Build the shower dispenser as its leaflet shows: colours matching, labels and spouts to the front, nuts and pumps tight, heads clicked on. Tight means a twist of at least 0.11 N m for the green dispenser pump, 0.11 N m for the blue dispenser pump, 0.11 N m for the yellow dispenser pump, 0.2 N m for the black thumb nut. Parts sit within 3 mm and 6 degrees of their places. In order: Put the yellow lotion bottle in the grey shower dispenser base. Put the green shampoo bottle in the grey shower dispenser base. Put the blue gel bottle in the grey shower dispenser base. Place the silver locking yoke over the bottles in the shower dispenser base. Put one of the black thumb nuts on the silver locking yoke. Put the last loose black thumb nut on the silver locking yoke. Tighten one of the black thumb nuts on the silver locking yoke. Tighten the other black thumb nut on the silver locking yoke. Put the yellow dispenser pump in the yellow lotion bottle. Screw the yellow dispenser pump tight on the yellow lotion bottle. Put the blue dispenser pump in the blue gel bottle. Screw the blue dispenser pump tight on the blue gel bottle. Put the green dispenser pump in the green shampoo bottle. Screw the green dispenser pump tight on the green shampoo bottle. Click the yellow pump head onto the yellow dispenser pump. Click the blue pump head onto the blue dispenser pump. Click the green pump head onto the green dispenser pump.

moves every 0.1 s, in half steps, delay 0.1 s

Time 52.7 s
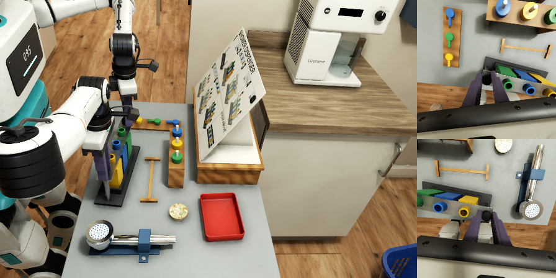C540 R448672408500600500476500403025e445586335 L454672466500600500511500401023e438595538

R503500499500610500500 L499502493499610502500
R503500499498610499500 L496502494499610502500
R501500498498602499514 L496502494499602502515e502504501
R501500498500562500509 L497502497499564502511
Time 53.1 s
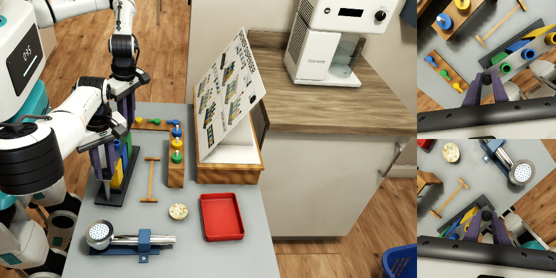C540 R448672408500600500412500453025e445585336 L454672464500600500434500425023e439596537

R501500498500520500500
hold
R500500500
hold
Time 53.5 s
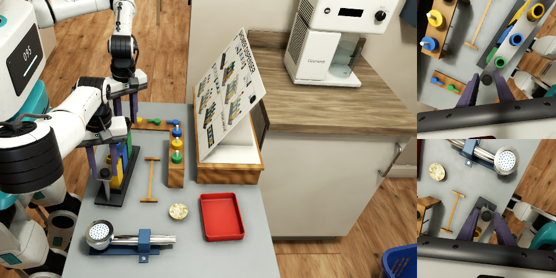C540 R448672408500600500405500469035e445585335 L453673464499600500421500439034e439596537

R499500502500492500500 L500498500498492499500
R500500500500454500500 L500498500500454500500
R500500500500412500500e501504503 L500500500500412500500
R500500500500394500500 L500500500500394500500
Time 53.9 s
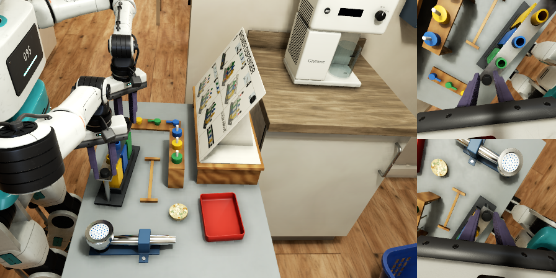C540 R448672408500600500415500447034e445585335 L453672464499600500439499421034e439596537

R500500500500390500500 L499500502503390499500e499488502
R500500500500390500500 L499500502502390501500
R500500500500390500500e501504498 L500500500500390500500
R500500500500390500500 L498500499500390500500
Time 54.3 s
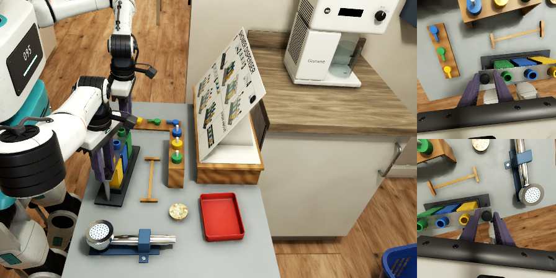C540 R448672408500600500494500400034e446587335 L453672465500600500529500404035e439595538

R500500500500390500500 L496500498500390500500e499490497
R500500500500390500500 L498498499500390500500
R500500500500390500500e501504498 L500498500502390501500
R500500500500392500500 L500500500502390501500
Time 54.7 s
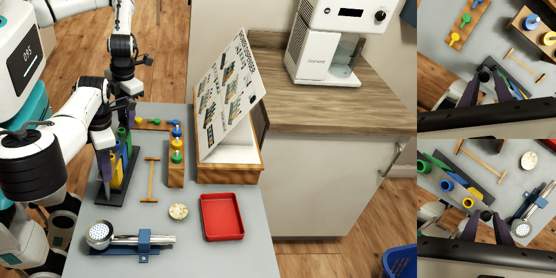C540 R448672408500600500563500423034e446588335 L453672465500600500586500449034e439593537

R500500500500392500500 L500500500500390500500e498490499
R500502500500390500500 L499500502500390500500
R500500500500390500500e500504496 L499500502502390501500
R500500500500390500500 L499500502502392501500
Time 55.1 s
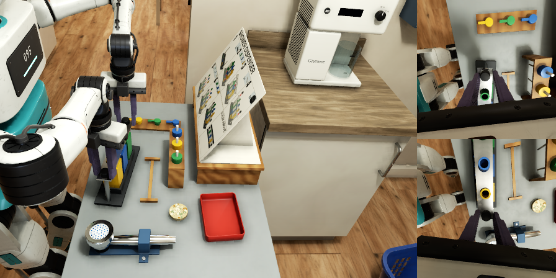C540 R448672408501600500600499496034e446590334 L453672465500600500595500531034e438592537

R500500500499390502500 L499500502500392500500
R500500500499390502500e501504498 L499500502500390500500e497490501
R500500500500390500500 L500500500500390500500
R500500500500390500500 L498498499500390500500
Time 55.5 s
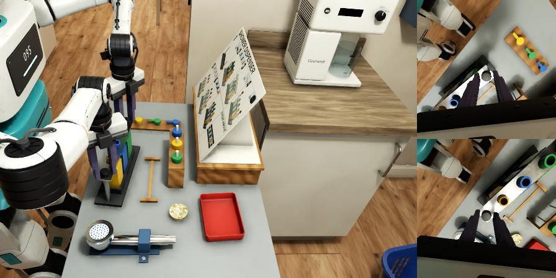C540 R448672408500600500569500572034e446591334 L453672465500600500541500591034e438590537

R500500500500390500500e500504500 L497500501502390501500e499488497
R500500500500392500500 L499500502502390501500
R500500500500392500500 L500500500500390500500
R500500500500390500500e500504500 L499500502500390500500e496486498
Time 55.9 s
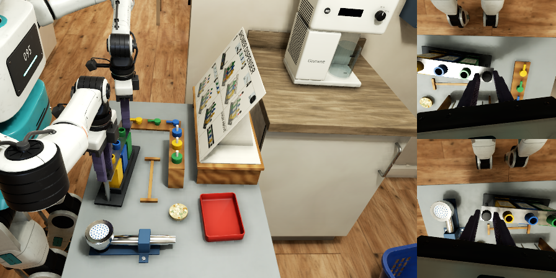C540 R448672408500600500482500598034e446593334 L452672465500600500449500586034e438588537

R501500498500390500500 L499500502500392500500
R501500498500390500500 L498498499500392500500
R500500500500398500480e501502503 L497498501500398500480
R500500500498438499500 L499500502500436500500
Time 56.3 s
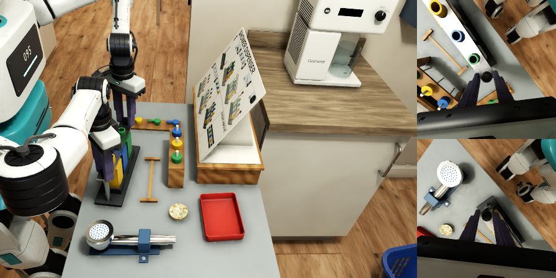C540 R448672408500600500416500553034e446594333 L452672465500600500402500522034e437585537

R500500500498480499500
R500500500500496500500
L500500500500500500500
hold
